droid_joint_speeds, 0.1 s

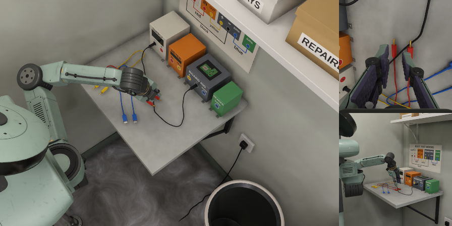R joints -81 99 66 129 -89 -93 29, 651 119 75, 42 13 -90, -88 -18 -43, 21. Torso joints 517. Base. Camera 234 -485 1196, 32 39 -86, 80 -60 3

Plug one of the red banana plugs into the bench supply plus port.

[0.57, 0.02, 0.27, -1.18, -0.67, -0.46, 0.54, 0.82, 0.000, 0.000, 0.000, 0.00]
